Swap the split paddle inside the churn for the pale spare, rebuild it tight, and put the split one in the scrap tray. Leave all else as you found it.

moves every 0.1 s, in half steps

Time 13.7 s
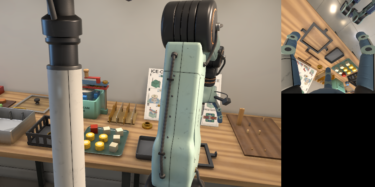C523 R561612451499600500402499483142t500418647i571541647m429541647e525517378

hold
R500494500
R500480500e501482498
R500464500e501464498
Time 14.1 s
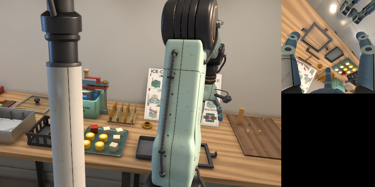C523 R561609451499600500402499483142t500418647i571541647m429541647e525515378

R500454503e501456498
R499450502e500458497
R500452500e500458497
R500458500e500456500
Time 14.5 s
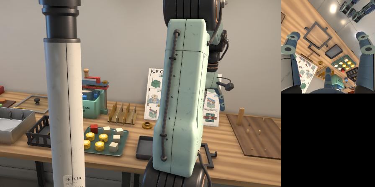C523 R561598451499600500402499483142t500418647i571541647m429541647e525506377

R500472500e503456505
R500490500e503470505
hold
hold
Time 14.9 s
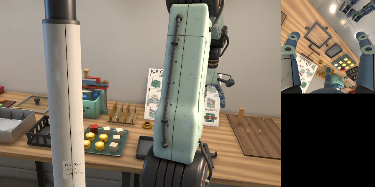C523 R561595451499600500402499483142t500418647i571541647m429541647e526499378

hold
hold
R494498513500502500500t500504500i496498500m504498500
R485496529500504500500t500512500i490494500m510494500
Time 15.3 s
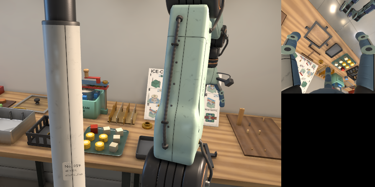C523 R560595453499600500401499484142t500421647i568539647m432539647e526500379

R473492553500506500500i490494500m510494500
R460488577500508500500t500510499i491495499m509495499
R450486597500510500500t500506500i491495500m509495500
R443484609500512500500t500505500i490495500m510495500
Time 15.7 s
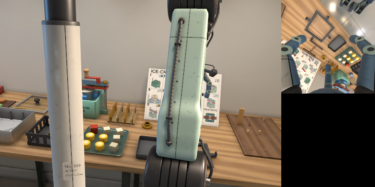C523 R551592471500600499400500490114t500434647i555532647m445532647e527503389

R440484612503512500500t500505500i490494500m510494500
R442486611503512500500t500507500i490494500m510494500
R447486602502512501500t500508500i490494500m510494500
R454488587502510501500t500508500i490494500m510494500
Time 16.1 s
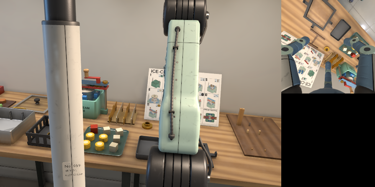C523 R538589494500600499400500499089t500442647i543525647m457525647e526514407

R468492562503506500500t500508500i490494500m510494500
R481494537503504500500t500509500i490494500m510494500
R491496516t500509500i489494500m511494500
Rt500511500i489494500m511494500
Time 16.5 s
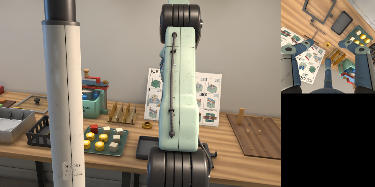C523 R534588502500600500400500502063t500453647i531518647m469518647e525520415

Rt500512500i489494500m511494500
Rt500512500i495497500m505497500
Rt500512500i495497500m505497500
Rt500512500
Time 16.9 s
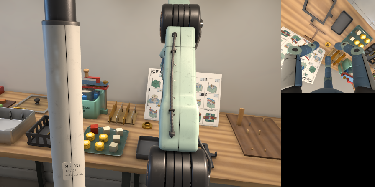C523 R535588502500600500400500502041t500468647i523513647m477513647e525520414

Rt500510497i484491494m516491494 B500502500
Rt500504500i499499500m501499500 B501504499
Rt500501500 B501507499
B502511498
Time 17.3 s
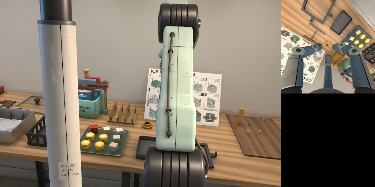C523 R533588501500600500400500502031t500475646i520511646m480511646e524520414

R500500500 B502514497
B503517497
B503520497
B503522496
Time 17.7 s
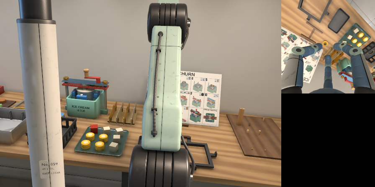C523 R526588501500600500400500503033t500475646i521512647m479512647e517520414

B504524496
B504527496
B505529495
B505531494
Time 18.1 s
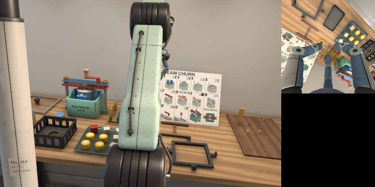C523 R516588501500600500400500505033t500475646i521512647m479512647e506520414

B505533494
B506535494
B506536494
B506538494
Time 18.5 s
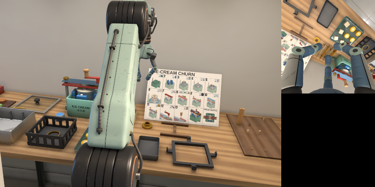C523 R503588501500600500400500506033t500475646i521512647m479512647e492520414

B506538493
B506539493
B506539493
B507538494
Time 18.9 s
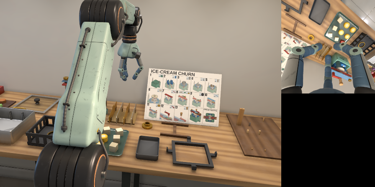C523 R489588501500600500400500508033t500475646i521512647m479512647e476520415

B507539493
B506538493
B506538493
B506537494
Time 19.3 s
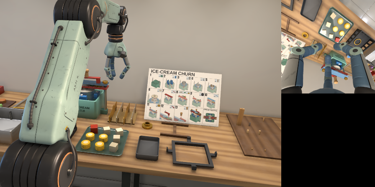C523 R474588501500600500401500511033t500475646i521512647m479512647e460520415

B506535494
B505534494
B505533494
B505531495
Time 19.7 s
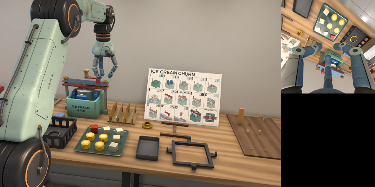C523 R462588502500600500401500512033t500475646i521512647m479512647e445520416

B505529495
B504527496
B504524496
B503522496
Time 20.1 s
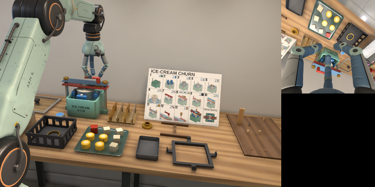C523 R452588503500600500401500514033t500475646i521512647m479512647e434520417

B503519496
B503516497
B502513498
B501511499
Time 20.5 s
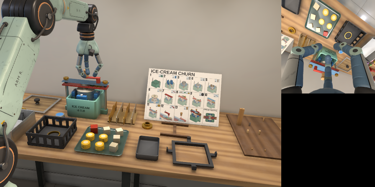C523 R446588503500600500401500514033t500475646i521512647m479512647e427520418

B501508499
B501504499
B502501499
B508500500
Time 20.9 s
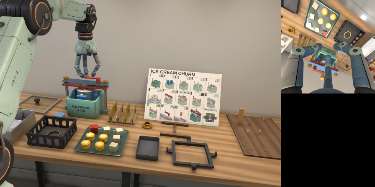C523 R445588504500600500401500515033t500475646i521512647m479512647e425520418

B520499500
B533499500
B544499500
B552498500
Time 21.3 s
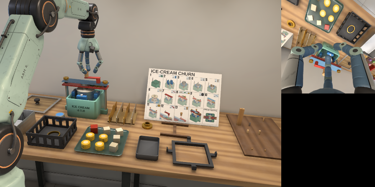C523 R445588519500600500401500515033t500475646i521512647m479512647e425520431

B559498500
B562498500
B562498500
B561498500
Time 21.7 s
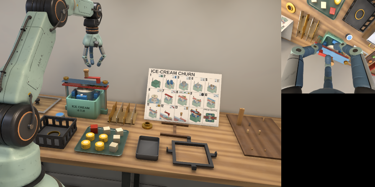C523 R445588547500600500401500515033t500475646i521512647m479512647e424520458

B557498501
B551498501
B542498500
B531499500
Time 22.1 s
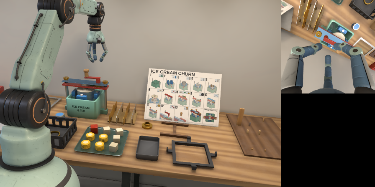C523 R444589568500600500401500515033t500475646i521512647m479512647e424520481

B519500500
hold
hold
hold
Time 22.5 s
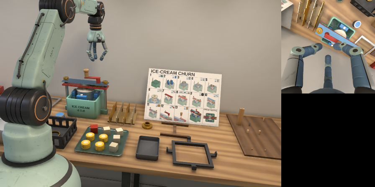C523 R444588570500600500401500515033t500475646i521512647m479512647e424520486

hold
hold
hold
hold
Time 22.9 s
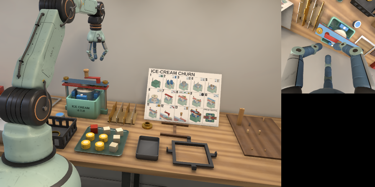C523 R444588570500600500401500515033t500475646i521512647m479512647e424520485

hold
hold
R502510501
R503524500
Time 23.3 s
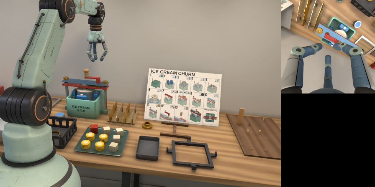C523 R444590571500600500401500515033t500475646i521512647m479512647e424520485

R506546502
R507564504500498500500
R506576502
R504578501
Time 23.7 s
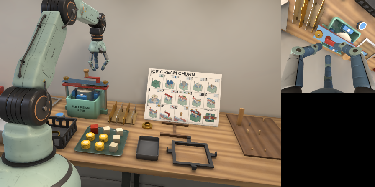C523 R446604571500600500401500514033t500475646i521512647m479512647e425522488

R502570501502500501500
R502556501
R500540500500500500500
R500528500
